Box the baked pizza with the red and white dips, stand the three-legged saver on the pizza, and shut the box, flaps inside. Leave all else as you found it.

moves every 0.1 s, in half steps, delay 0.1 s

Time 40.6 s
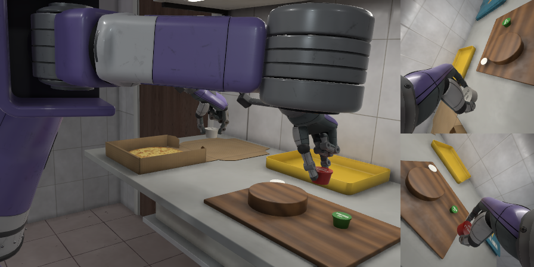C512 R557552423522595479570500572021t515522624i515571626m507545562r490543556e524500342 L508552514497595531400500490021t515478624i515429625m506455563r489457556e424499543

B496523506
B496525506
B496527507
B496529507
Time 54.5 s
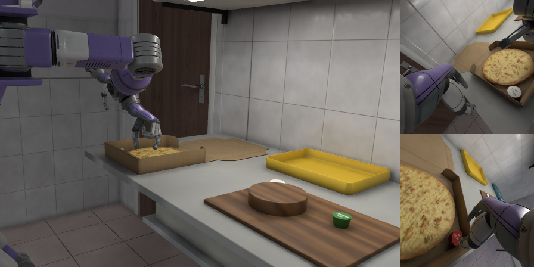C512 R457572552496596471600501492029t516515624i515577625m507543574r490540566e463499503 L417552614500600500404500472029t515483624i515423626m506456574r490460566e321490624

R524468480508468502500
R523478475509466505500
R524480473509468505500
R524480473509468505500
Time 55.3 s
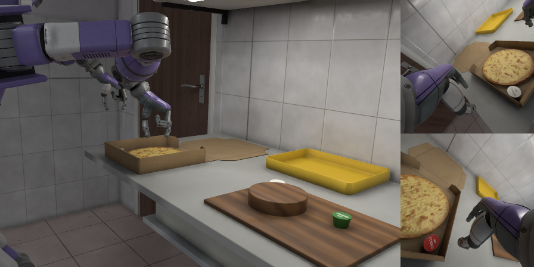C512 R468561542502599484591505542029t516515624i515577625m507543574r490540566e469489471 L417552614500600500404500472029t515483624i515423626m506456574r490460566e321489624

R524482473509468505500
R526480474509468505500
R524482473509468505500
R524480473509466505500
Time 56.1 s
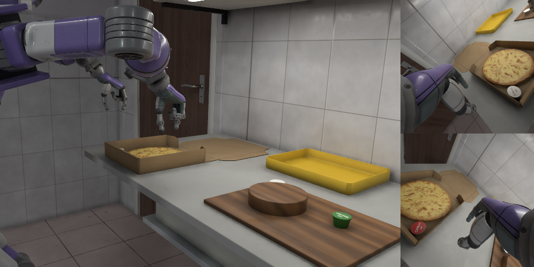C512 R478553531500600498560501580029t516515624i515577625m507543574r490540566e463491438 L417552614500600500404500472029t515483624i515423626m506456574r490460566e321489624

R511492490504486501500
hold
R501500498
hold
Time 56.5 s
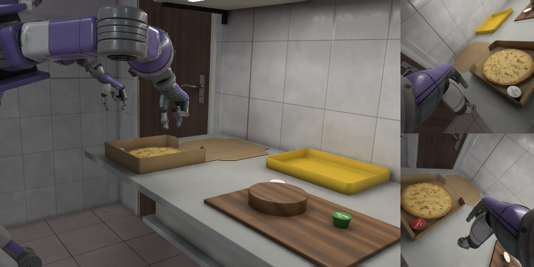C512 R480552530500600500555500584029t516515624i515577625m507543574r490540566e461491435 L417552614500600500404500472029t515483624i515423626m506456574r490460566e321489624

hold
B501499499
B505495497
B511489493
B516483489
B521477485
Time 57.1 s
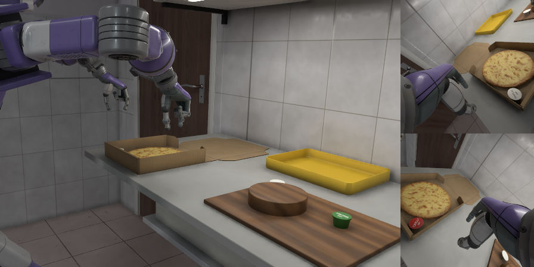C512 R484552527500600500556500583029t516515624i515577625m507543574r490540566e466491432 L423552612501600500404501473029t515483624i515423626m506456574r490460566e330489623

B525473482
B528469480
B531466478
B533464477
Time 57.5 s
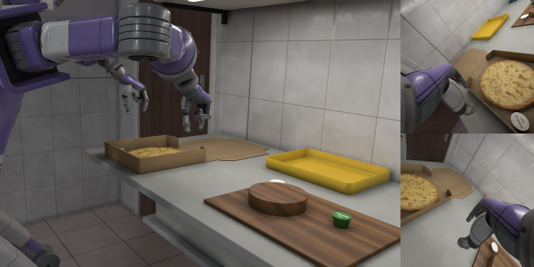C512 R502552516500600500561500579029t516515624i515577625m507543574r490540566e479491421 L445552605500600500402500478029t515483624i515423626m506456574r490460566e354489621

B533464476
B533464476
B532466477
B531467478
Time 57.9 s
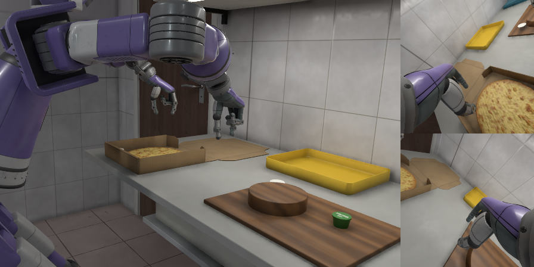C512 R524552501500600500566500575029t516515624i515577625m507543574r490540566e494491408 L474552593500600500401500486029t515483624i515423626m506456574r490460566e384489616

B528470480
B523474483
B519479487
B514485490
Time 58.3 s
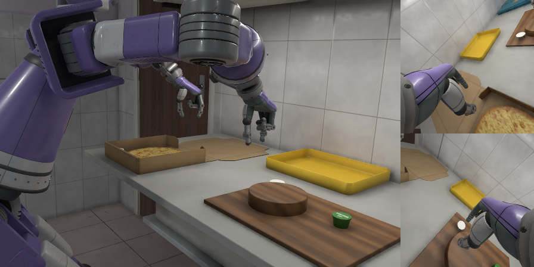C512 R541552487500600500571500571029t516515624i515577625m507543574r490540566e505491397 L496552582500600500400500491029t515483624i515423626m506456574r490460566e406489611

B509491494
B504496497
hold
hold
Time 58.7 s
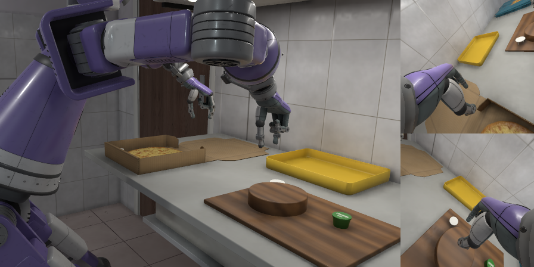C512 R545552483500600500572500570029t516515624i515577625m507543574r490540566e507491395 L502552579500600500400500493029t515483624i515423626m506456574r490460566e411489609

hold
hold
hold
hold
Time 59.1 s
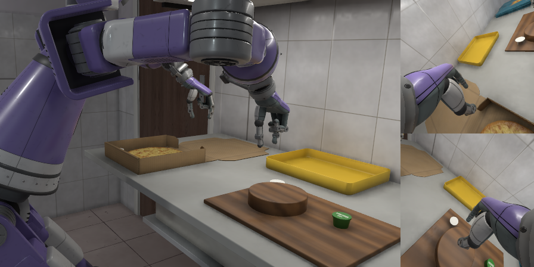C512 R545552484500600500572500570029t516515624i515577625m507543574r490540566e507491395 L502552579500600500400500493029t515483624i515423626m506456574r490460566e410489609

hold
R506512510500508500500t500497500i500504500
R513526520500518500500
R521536530500526500500
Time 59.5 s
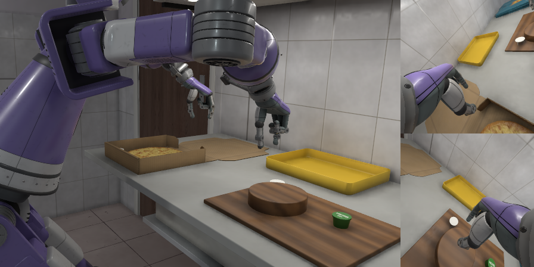C512 R546555486500600500576500565033t515514624i515580625m507543574r490540566e509492398 L502552579500600500400500493029t515483624i515423626m506456574r490460566e410489609

R526542536500532500500
R526546536501534498500
R525546538501534498500
R525546538500534500500
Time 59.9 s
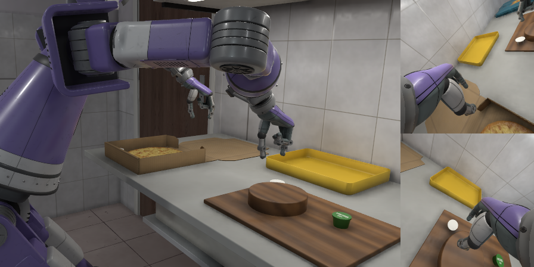C512 R552565493500600500590500544034t515513624i515581625m507543574r490540566e517495410 L502552579500600500400500493029t515483624i515423626m506456574r490460566e411489609

R524544535500532500500e527516563
R519536530501526498500
R513524520501518498500
R506512510500510500500
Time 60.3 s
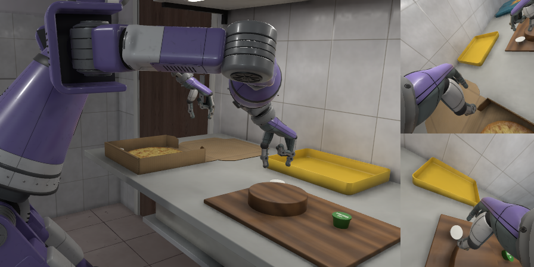C512 R556573500500600500597500526034t515513624i515581625m507543574r490540566e521499422 L502552579500600500400500493029t515483624i515423626m506456574r490460566e411489609

R501504502
hold
hold
R500518500
R500536500
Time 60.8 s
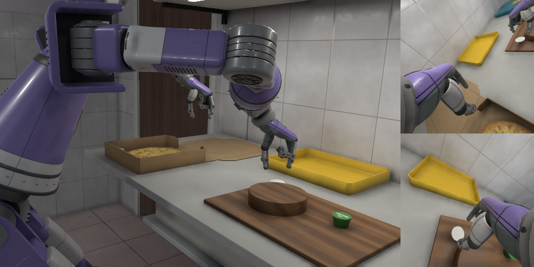C512 R556573500500600500597500525034t515513624i515581625m507543574r490540566e522500423 L502552579500600500400500493029t515483624i515423626m506456574r490460566e410489609

R500542500
R502538501
R500532500
R498526499
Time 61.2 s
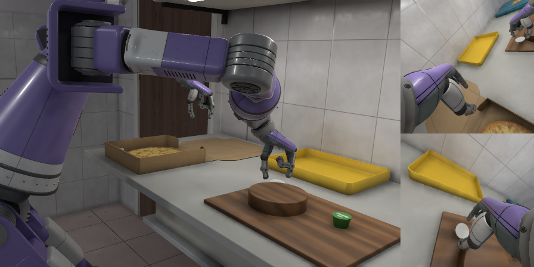C512 R556582500499600500597501525034t515513624i515581625m507543574r490540566e522505425 L502552579500600500400500493029t515483624i515423626m506456574r490460566e410489609

R500514500
hold
hold
Rt500504500i500497500
Rt500509500i500492500
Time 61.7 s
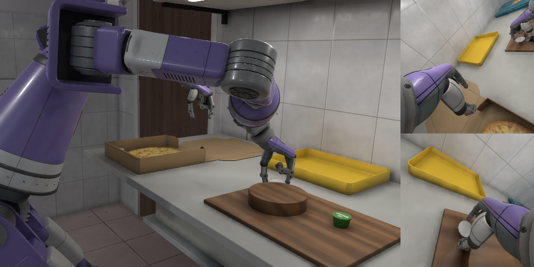C512 R556585500500600500597500525034t515513624i515581625m507543574r490540566e522506425 L502552579500600500400500493029t515483624i515423626m506456574r490460566e410489609

Rt500502500i500498500
Rt500503500i500497500m500500498r500500499
Ri500497500m499500500r500500501
Rt500504500i500495500r500500501
